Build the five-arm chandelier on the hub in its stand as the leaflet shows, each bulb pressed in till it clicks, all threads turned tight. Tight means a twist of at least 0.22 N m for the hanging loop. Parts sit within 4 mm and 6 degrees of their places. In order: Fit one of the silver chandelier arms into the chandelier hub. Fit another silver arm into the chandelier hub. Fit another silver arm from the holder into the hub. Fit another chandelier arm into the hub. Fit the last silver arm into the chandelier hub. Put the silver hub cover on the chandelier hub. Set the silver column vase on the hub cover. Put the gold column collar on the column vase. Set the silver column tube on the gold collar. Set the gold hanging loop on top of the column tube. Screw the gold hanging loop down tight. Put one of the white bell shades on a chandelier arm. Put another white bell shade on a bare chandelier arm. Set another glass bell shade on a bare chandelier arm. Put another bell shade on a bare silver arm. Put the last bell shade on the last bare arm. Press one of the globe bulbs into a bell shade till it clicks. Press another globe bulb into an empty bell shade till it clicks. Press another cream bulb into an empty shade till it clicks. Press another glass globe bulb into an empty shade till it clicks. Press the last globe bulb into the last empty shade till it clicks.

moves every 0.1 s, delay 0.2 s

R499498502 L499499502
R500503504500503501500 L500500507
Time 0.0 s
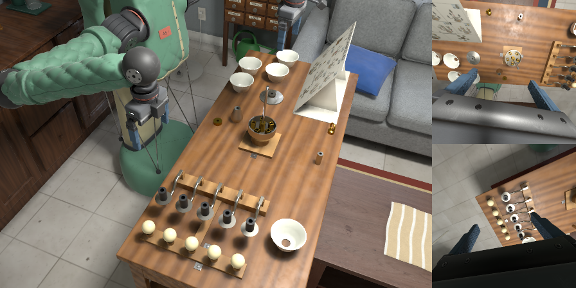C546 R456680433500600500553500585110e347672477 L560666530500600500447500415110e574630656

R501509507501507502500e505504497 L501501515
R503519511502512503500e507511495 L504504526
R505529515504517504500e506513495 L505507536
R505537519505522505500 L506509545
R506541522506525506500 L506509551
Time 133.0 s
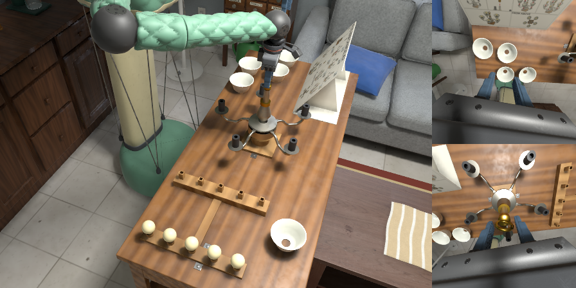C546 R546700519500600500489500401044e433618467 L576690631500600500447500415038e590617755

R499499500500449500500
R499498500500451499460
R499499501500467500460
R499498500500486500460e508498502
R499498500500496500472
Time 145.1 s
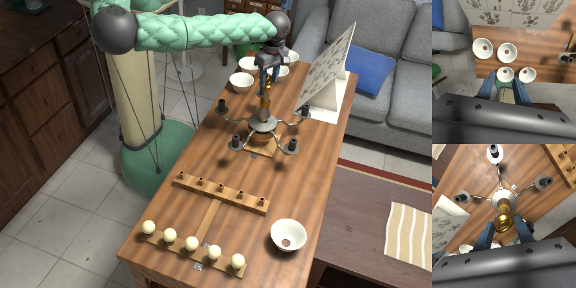C546 R546701519500600500430500429044e434619467 L575690631500600500447500415038e590618755

R498499500500449500500e507499502
R498499501500448500500
R499498500500448500500
R499499500500449500500e505500501
R499498500501448500500
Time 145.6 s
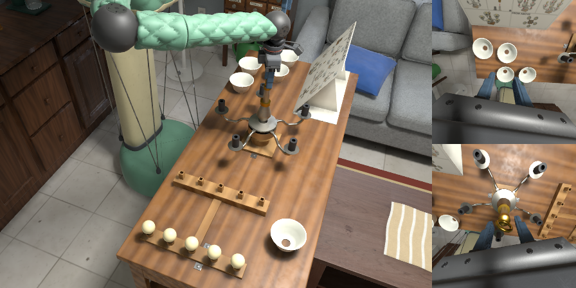C546 R546700519500600500518500402044e434618467 L575690631500600500447500415038e590617755

R499499501501452500460
R498499500500468500460e507501502
R498498500500485499460
R499498500500496499470
hold
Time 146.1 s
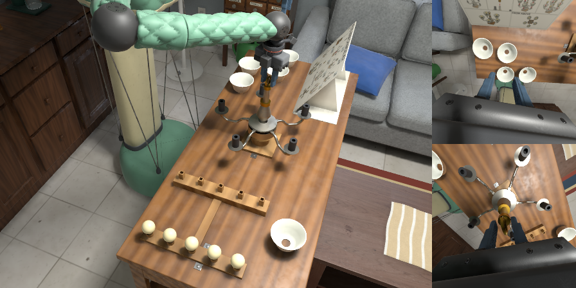C546 R546700519500600500576500436008e434617467 L576690631500600500447500415038e590617755

R499500501500500500500
hold
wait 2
R498500500500522500500
R498500500500544500500e507503502
R498500500500553500500
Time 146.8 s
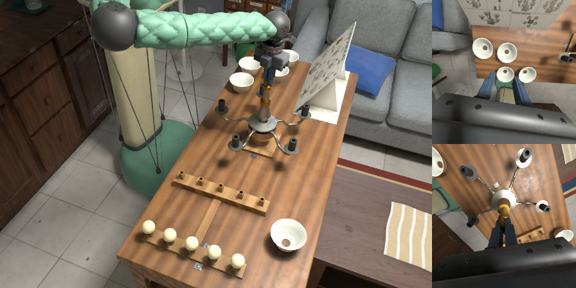C546 R546700519500600500569500427006e433617467 L576690631500600500447500415038e590617755

R499500501500553500500
R499500501500554500500
R499500501500554500500e507505502
R498500501500553500500
R498500501500553500500
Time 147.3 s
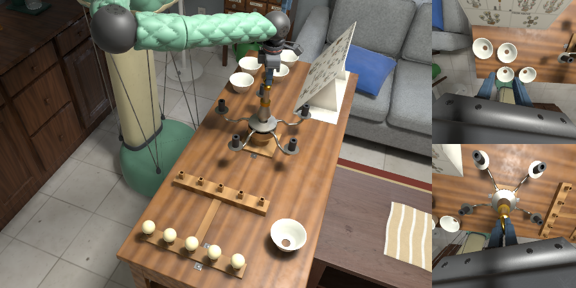C546 R546700519500600500478500402006e433619467 L575690631500600500447500415038e590617755

R498500501500553500500e507504502
R499500501500554500500
R499500501500553500500
R499500501500553500500
R499500501500553500500e507504502
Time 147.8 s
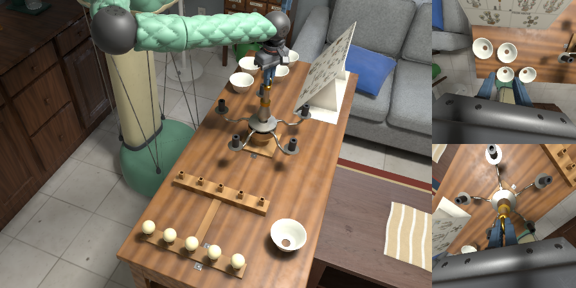C546 R546700519500600500407500464006e433620467 L575690631500600500447500415038e590618755

R499500501500553500500
R499500501500554500500
R499500501500550500538
R499500501500529500500
R499500501500505500500
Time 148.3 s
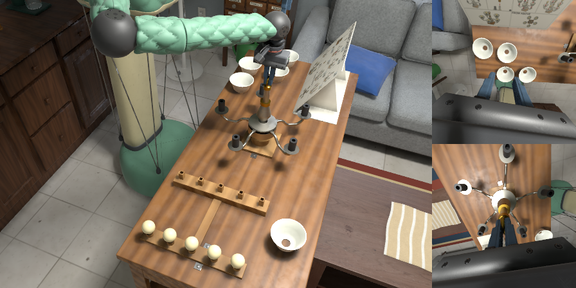C546 R546700519500600500417500556006e433622467 L575690631500600500447500415038e590617755

R499499501500478500500e505498501
R499498500500458500500
R499498500500449500500
R498499500500449500500e505500501
R498498500500448500500
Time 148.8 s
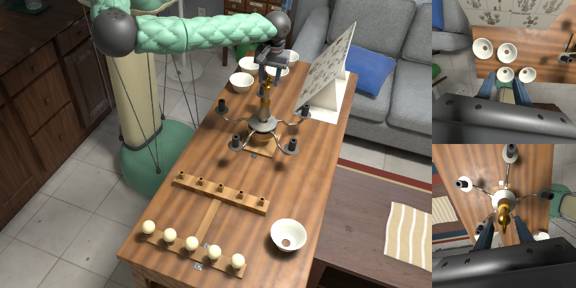C546 R546701519500600500401500517044e433621467 L576690631500600500447500415038e590617755

R499498500500447500500e508498502
R499499501500447500500
R499498500500448499500
R498499500500449500500e505498501
R498499500500449500500
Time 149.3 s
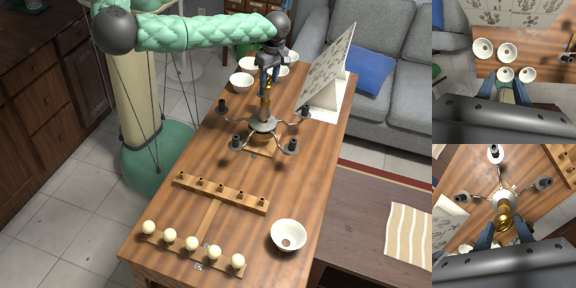C546 R546701519500600500437500423044e433620467 L576690631500600500447500415038e590617755

R499498501500448500500
R499498501500449500500e507500502
R499499500500448500500
R499499500500448500500e508497502
R498499500500448500500
